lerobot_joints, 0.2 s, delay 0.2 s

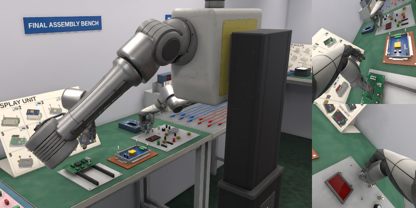R joints 20 49 -59 110 10 -50 54, 550 -206 830, 5 2 -100, 94 34 5, 0, tips 17 40 134, 17 61 135, 7 47 73, -11 44 64. L joints 18 50 -43 125 41 -60 11, 506 179 909, 0 0 -100, -65 76 0, 87, tips 10 1 134, 26 -102 135, 7 -102 136, -11 -43 71. Torso joints 846. Base. Camera -497 898 1418, 64 -72 -28, -75 -66 0
{"right_j1.pos": 20.0, "right_j2.pos": 48.8, "right_j3.pos": -58.7, "right_j4.pos": 110.2, "right_j5.pos": 9.6, "right_j6.pos": -49.6, "right_j7.pos": 54.2, "right_grip.pos": 0, "right_thumb_x.pos": 16.8, "right_thumb_y.pos": 39.9, "right_thumb_z.pos": 134.1, "right_index_x.pos": 17.3, "right_index_y.pos": 60.9, "right_index_z.pos": 134.9, "right_middle_x.pos": 7.3, "right_middle_y.pos": 47.3, "right_middle_z.pos": 72.6, "right_ring_x.pos": -11.1, "right_ring_y.pos": 44.5, "right_ring_z.pos": 64.2, "left_j1.pos": 17.5, "left_j2.pos": 49.5, "left_j3.pos": -43.0, "left_j4.pos": 125.2, "left_j5.pos": 41.4, "left_j6.pos": -59.9, "left_j7.pos": 10.5, "left_grip.pos": 84, "left_thumb_x.pos": 10.2, "left_thumb_y.pos": 0.8, "left_thumb_z.pos": 133.9, "left_index_x.pos": 25.8, "left_index_y.pos": -102.1, "left_index_z.pos": 135.4, "left_middle_x.pos": 7.1, "left_middle_y.pos": -102.5, "left_middle_z.pos": 135.7, "left_ring_x.pos": -10.8, "left_ring_y.pos": -43.4, "left_ring_z.pos": 71.1, "t1.pos": 845.6, "forward.pos": 0.0, "left.pos": 0.0, "turn_left.pos": 0.0}

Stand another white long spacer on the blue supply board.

{"right_j1.pos": 20.8, "right_j2.pos": 47.8, "right_j3.pos": -58.9, "right_j4.pos": 117.8, "right_j5.pos": 8.8, "right_j6.pos": -58.4, "right_j7.pos": 55.8, "right_grip.pos": 0, "right_thumb_x.pos": 16.8, "right_thumb_y.pos": 47.4, "right_thumb_z.pos": 131.8, "right_index_x.pos": 18.4, "right_index_y.pos": 54.4, "right_index_z.pos": 132.7, "right_middle_x.pos": 7.3, "right_middle_y.pos": 47.3, "right_middle_z.pos": 68.6, "right_ring_x.pos": -11.1, "right_ring_y.pos": 45.6, "right_ring_z.pos": 60.6, "left_j1.pos": 17.5, "left_j2.pos": 49.5, "left_j3.pos": -43.0, "left_j4.pos": 125.2, "left_j5.pos": 41.4, "left_j6.pos": -59.9, "left_j7.pos": 10.5, "left_grip.pos": 83, "left_thumb_x.pos": 10.0, "left_thumb_y.pos": 0.7, "left_thumb_z.pos": 133.9, "left_index_x.pos": 25.8, "left_index_y.pos": -102.3, "left_index_z.pos": 135.4, "left_middle_x.pos": 7.1, "left_middle_y.pos": -102.6, "left_middle_z.pos": 135.7, "left_ring_x.pos": -10.9, "left_ring_y.pos": -44.1, "left_ring_z.pos": 70.6, "t1.pos": 845.5, "forward.pos": 0.0, "left.pos": 0.0, "turn_left.pos": 0.0}
